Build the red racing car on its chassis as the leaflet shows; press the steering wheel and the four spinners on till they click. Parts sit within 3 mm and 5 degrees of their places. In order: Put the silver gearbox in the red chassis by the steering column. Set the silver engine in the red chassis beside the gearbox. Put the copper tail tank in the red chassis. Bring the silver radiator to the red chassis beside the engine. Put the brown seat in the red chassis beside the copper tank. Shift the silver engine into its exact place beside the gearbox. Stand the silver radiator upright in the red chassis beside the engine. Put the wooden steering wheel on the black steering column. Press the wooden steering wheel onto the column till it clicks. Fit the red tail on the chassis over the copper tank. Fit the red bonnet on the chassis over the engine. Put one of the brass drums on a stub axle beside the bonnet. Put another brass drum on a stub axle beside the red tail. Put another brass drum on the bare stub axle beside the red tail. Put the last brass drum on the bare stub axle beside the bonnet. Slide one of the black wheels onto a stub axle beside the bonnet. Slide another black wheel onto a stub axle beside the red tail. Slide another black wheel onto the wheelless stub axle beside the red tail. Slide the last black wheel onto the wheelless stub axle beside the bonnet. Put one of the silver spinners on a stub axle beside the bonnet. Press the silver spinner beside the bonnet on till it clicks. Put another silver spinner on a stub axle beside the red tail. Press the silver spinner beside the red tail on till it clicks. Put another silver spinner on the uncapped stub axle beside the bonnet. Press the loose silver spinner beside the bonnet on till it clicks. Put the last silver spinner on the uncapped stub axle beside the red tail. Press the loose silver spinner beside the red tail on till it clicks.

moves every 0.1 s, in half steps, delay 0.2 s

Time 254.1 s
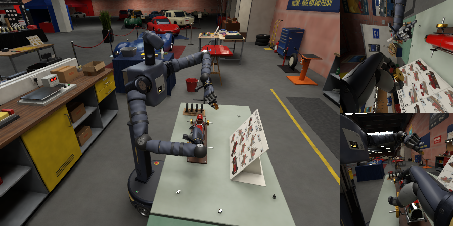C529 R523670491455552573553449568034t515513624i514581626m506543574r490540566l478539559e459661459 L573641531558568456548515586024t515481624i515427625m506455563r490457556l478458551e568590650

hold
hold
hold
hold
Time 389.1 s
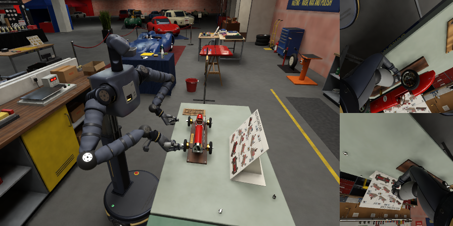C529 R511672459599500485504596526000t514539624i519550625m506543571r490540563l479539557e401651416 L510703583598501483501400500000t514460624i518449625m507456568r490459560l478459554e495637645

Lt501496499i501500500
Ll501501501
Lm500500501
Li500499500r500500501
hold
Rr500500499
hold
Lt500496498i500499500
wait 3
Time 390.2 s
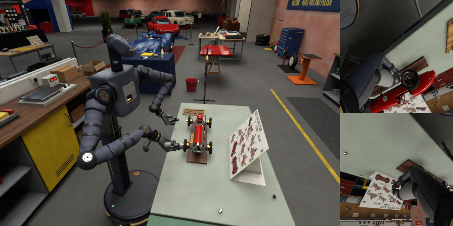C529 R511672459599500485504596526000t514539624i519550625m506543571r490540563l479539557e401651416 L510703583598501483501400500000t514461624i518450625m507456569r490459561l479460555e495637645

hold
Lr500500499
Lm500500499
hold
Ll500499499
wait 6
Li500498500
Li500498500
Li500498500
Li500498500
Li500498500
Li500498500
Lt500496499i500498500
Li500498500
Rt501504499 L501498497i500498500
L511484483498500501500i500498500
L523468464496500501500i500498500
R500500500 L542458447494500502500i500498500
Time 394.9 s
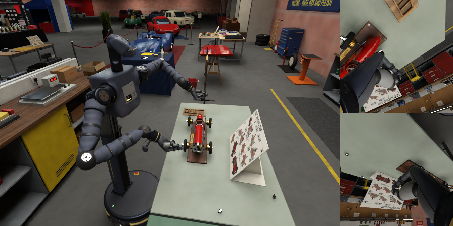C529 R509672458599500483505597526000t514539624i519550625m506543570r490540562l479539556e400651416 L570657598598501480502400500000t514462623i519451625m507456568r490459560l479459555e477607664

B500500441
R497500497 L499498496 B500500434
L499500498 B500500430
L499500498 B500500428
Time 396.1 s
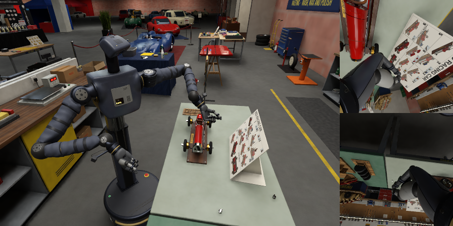C529 R452672417577500436517596520000t514539624i519550625m506543570r490540562l479539556e337650435 L575657508576502435501400499000t514462623i519451625m507456568r490459560l479459555e528607612

Ri500502500 B520500501
Ri500502500 B533500501
Ri500502500 B544500501
B552500501
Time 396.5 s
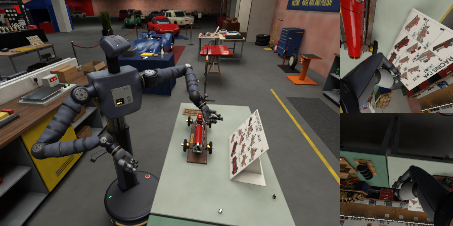C529 R455671414577499436517597520000t514539624i519550625m506543570r490540562l479539556e338651433 L577656505575501434501400500000t514462623i519451625m507456568r490459560l479459555e530607608

B558500501
R500500500 B560500501
B558500501
B554500501
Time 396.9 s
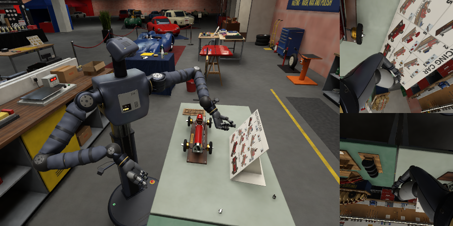C529 R470672393577500436517596520000t514539624i519550625m506543570r490540562l479539556e352651415 L592657485575502434501400499000t514462623i519451625m507456568r490459560l479459555e544607590

B547500500
B536500500
B523500500
B510500501
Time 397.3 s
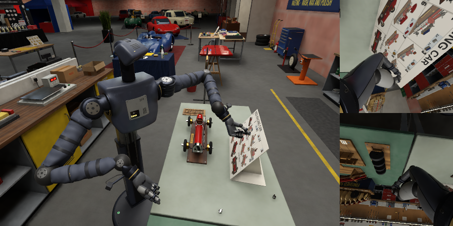C529 R484672375577500436517596521000t514539624i519550625m506543570r490540562l479539556e366651396 L606657466575502434502400499000t514462623i519451625m507456568r490459560l479459555e558607571

Ri500502500 B502500504
Ri500502500 Li500498500 B499500510
Ri500502500 B499500518
B500500526
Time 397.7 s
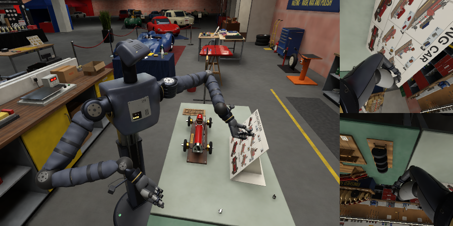C529 R487672373577500437517596520000t514539624i519550625m506543570r490540562l479539556e370651390 L608656465576501435501400499000t514462623i519451625m507456568r490459560l479459555e561607567

R504502499 L502502499 B500500534
R503500501 L501502502 B500500541
L499500504 B500500548
L499498504 B500500554
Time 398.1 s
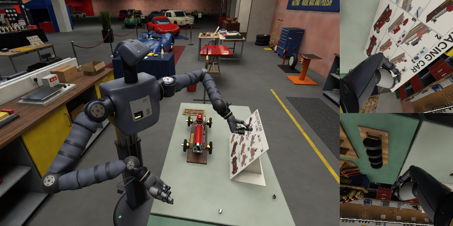C529 R498672377583500444515596522000t514539624i519550625m506543570r490540562l479539556e379651386 L611657480581502442502400499000t514462623i519451625m507456568r490459560l479459555e556607576

B500500560
R502500499 L500500500 B500500565
R503500501 L500500500500498500500 B500500569
Ri500502500 L499500503 B500500573
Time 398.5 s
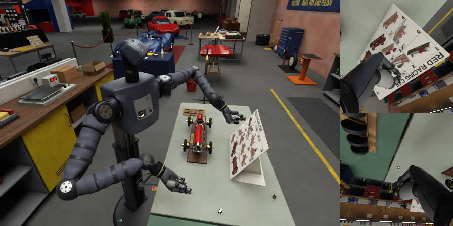C529 R521672392592500461510596524000t514539624i519550625m506543570r490540562l479539556e404651375 L611657515591502459502400500000t514462623i519451625m507456568r490459560l479459555e536607600

Ri500502500 B500500576
Ri500502500 B500500579
B500500580
B500500581
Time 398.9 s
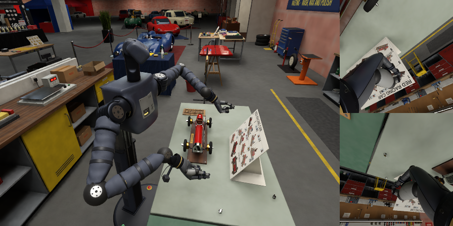C529 R544672414599500484504596526000t514539624i519550625m506543570r490540562l479539556e434651371 L602657555598502482502400500000t514462623i519451625m507456568r490459560l479459555e510607619

R500500500 B500500581
B500500581
Rt500503498 B500500580
B500500577
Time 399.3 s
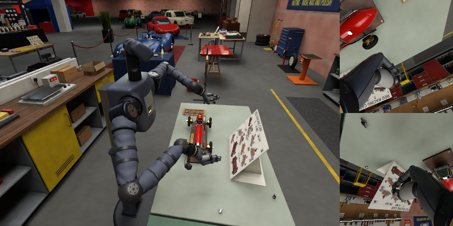C529 R560672439600500506498596526000t514539624i519550625m506543570r490540562l479539556e458651372 L586657589600502504502400500000t514462623i519451625m507456568r490459560l479459555e486607631

Rt500504498 B500500574
Ri500501500m500500499r500501499l500501499 B500500570
B500500566
R499500498m500501498r500501499 B500500561
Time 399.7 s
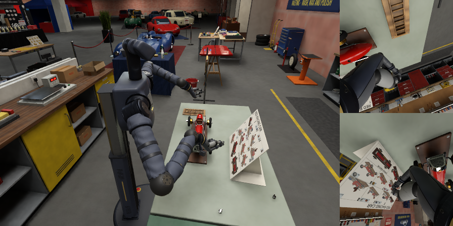C529 R570672469596500529492596525000t514539623i519549625m506543570r490540562l479539556e488651381 L561657621596502527501400501000t514462623i519451625m507456568r490459560l479459555e453607638

Ri500502500r500500499 B500500555
Ri500502500 B500500549
Ri500502500 B500500543
Ri500502500 L501500497 B500500536
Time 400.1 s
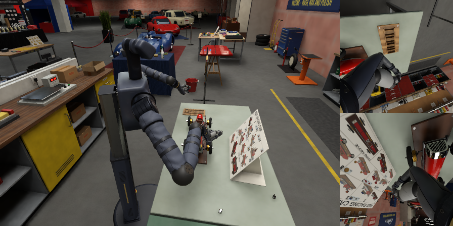C529 R574672493589500546488596523000t514539623i519549625m506544568r490541561l479540555e509651392 L536657641590502544501400501000t514462623i519451625m507456568r490459560l479459555e426607638

R499500498i500502500 B500500528
Ri500502500 L502500499 B500500520
R501500497i500502500 L502498499 B500500512
R501500496i500502500 L503498497500502500500
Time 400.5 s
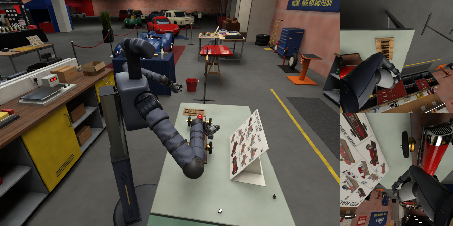C529 R573672507584500555486596522000t514539623i519549625m506544568r490541561l479540555e521651401 L521657651584502554501400501000t514462623i519451625m507456568r490459560l479459555e411607636

Ri500502500
Ri500502500
Ri500502500 Lt501496499
Ri500502500
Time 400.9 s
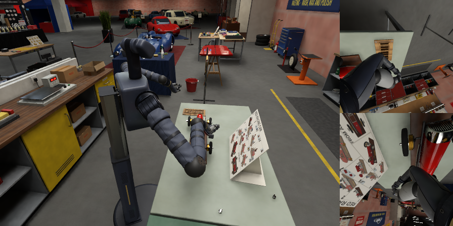C529 R573672509583500556485596522000t514539623i519549625m506544568r490541561l479540555e523651402 L520656651584502554501400501000t514462623i519451625m507456568r490459560l479459555e408607635

Ri500502500
Ri500502500 L500500500
Ri500502500
Ri500502500 Lt500496499
Ri500502500
R500494500500502500500i500502500
R498470494501508502500t500498500i499507501m500499501r500500501l500500501
R500446487501518504500t500488500i498517502m500499504r500500502l500500502
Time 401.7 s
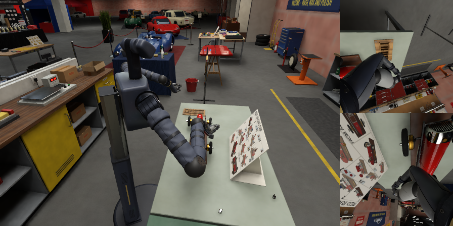C529 R573672508583500556485596522000t514539623i519549625m506544568r490541561l479540555e523651402 L520657651584502554501400501000t514462623i519451625m507456568r490459560l479459555e408607635

R510438475504534505500t500481500i497525501m500500505r499501503l500500503
R521438463508546506500i497524501m500500505r500500502l500500502
R525454453516550503500t501491501i499511499r500500502
R527470446521552499500t501498501i499501499l500499501
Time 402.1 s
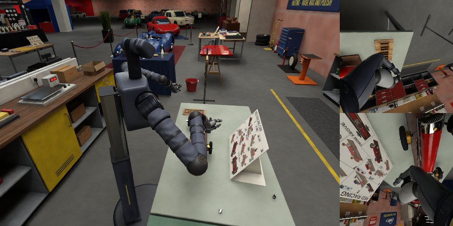C529 R575661504592502539487595527015t514525623i517567627m506544572r490541563l478540558e525650405 L520657651584502554501400501000t514462623i519451625m507456568r490459560l479459555e408607635

R527486439525550498500t501501501r500500502
R525494440528548496500t501502500r500499501
R523500441531546497500i500499500r500499501l501500501
R520506442533546497500t500502500
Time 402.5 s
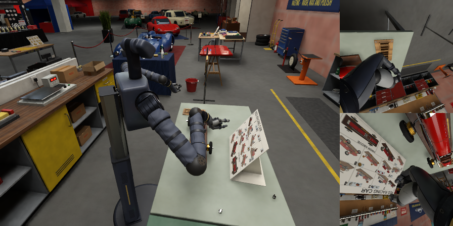C529 R581655490600498502501589545022t514521624i515572626m506543574r490541565l478539559e525653407 L520657651584502554501400501000t514462623i519451625m507456568r490459560l479459555e408607635

R518514443533544497500
R516520443535544496500t500501500i499499500
R514524444535544496500
R514528444533542497500
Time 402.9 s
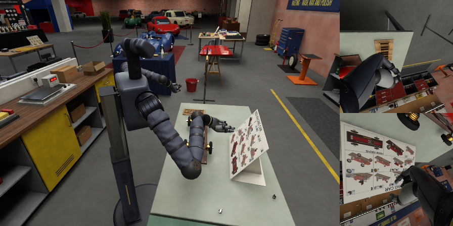C529 R586657476595500468521575563020t515523624i516572626m506543574r490540566l479539560e519658406 L520657651584502554501400501000t514461623i519451625m507456568r490459560l479459555e408607635

R512534445533542497500
R509538443533544497500e463530509
R508542444533544497500t500501500e464532513
R505544443531544497500
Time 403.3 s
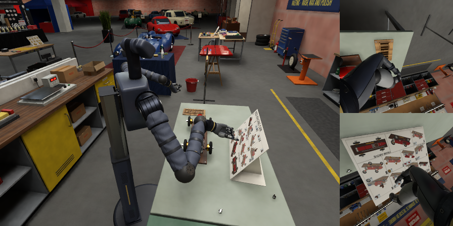C529 R588664462579511440545557569019t515523624i515571626m506543574r490540566l479539560e512663405 L520657651584502554501400501000t514461623i519451625m507456568r490459560l479459555e408607635

R503546444531546497500
R501546442531546497500
R496546442526546497500
R494546441524548496500
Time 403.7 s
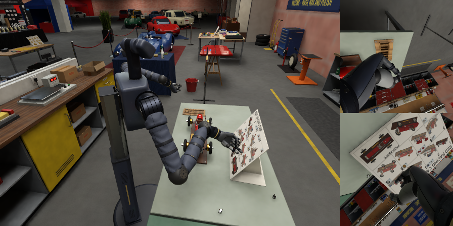C529 R588676447551529419572537559018t515524624i515571626m506543574r490540566l479539560e503670409 L520657651584502554501400501000t514461623i519450625m507456568r490459560l479459555e408607635

R490546442523550494500
R486544443523550494500
R482542445521550493500
R482540445516550492500
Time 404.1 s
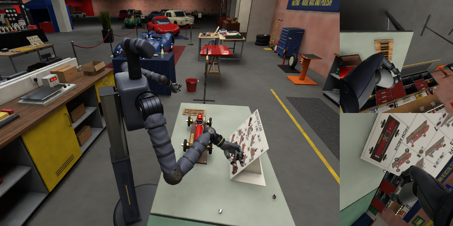C529 R585685435524542412589526537018t515524624i515571626m506543574r490540566l479539560e499674413 L520657651584502554501400501000t514461623i519450625m507456568r490459560l479459555e408607635

R479538446516550492500
R475536447514552491500
R473534448511552490500
R472532451509552488500
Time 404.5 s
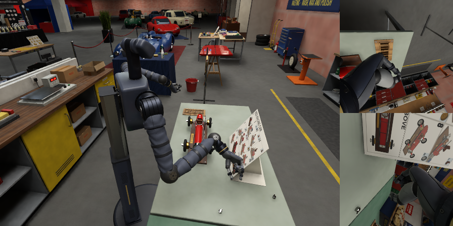C529 R579695422493554416598517503018t515524624i515571626m506543574r490540566l479539560e495679418 L520657651584502554501400501000t514461623i519450625m507456568r490459560l479459555e408607635

R470530453508552487500
R469526456505552485500
R468526458503550484500e500506517
R467524461501548485500 Li500499500
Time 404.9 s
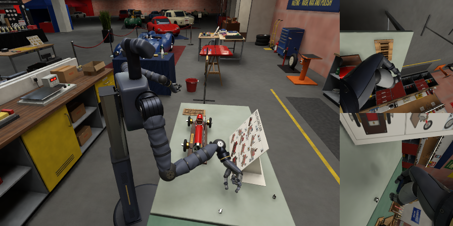C529 R572702412467561428593509465018t515524624i515571626m506543574r490540566l479539560e493682424 L520657651584502554501400501000t514461623i519450625m507456568r490459560l479459555e408607635

R470524464500540489500
R475522471499528492500
R486512484499514496500
hold
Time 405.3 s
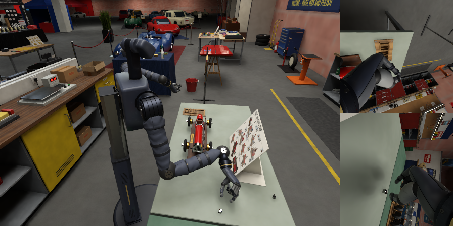C529 R564708404451566443577501436018t515524624i515571626m506543574r490540566l479539560e492683428 L520657651584502554501400501000t514461623i519451625m507456568r490459560l479459555e408607635

R500500500
R500500500
R499502496
R491516486
R482530474
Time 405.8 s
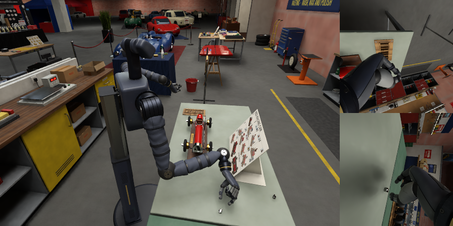C529 R563709403450567445574500433018t515524624i515571626m506543574r490540566l479539560e491683428 L520657651584502554501400501000t514461623i519451625m507456568r490459560l479459555e408607635

R477534472502498499500
R478530474
R482524479499500498500
R486518486
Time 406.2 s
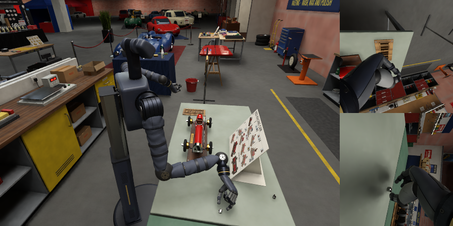C529 R560714398450567445575500434018t515524624i515571626m506543574r490540566l479539560e487683426 L520657651584502554501400501000t514461623i519451625m507456568r490459560l479459555e408607635

R494510494
hold
hold
R499500498
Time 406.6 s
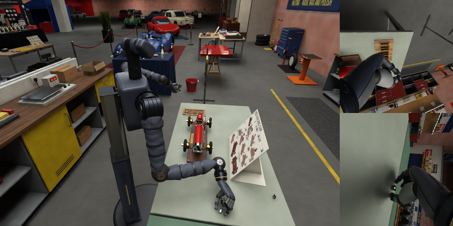C529 R557718395451567444575500433018t515524624i515571626m506543574r490540566l479539560e483683425 L520657651584502554501400501000t514461623i519451625m507456568r490459560l479459555e408607635

hold
hold
R498500501
hold
hold
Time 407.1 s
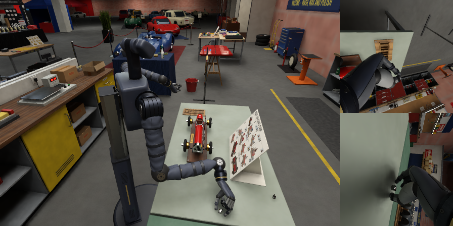C529 R557718395451567444575500434018t515524624i515571626m506543574r490540566l479539560e483683425 L520657651584502554501400501000t514461623i519451625m507456568r490459560l479459555e408607635

hold
Rt500504500i500494500
R502500499501500502500 Li500498500
Rt500504500i500493500 Li500498500
Rt500504500i501493500 Li500498500
Rt500504500i501493500
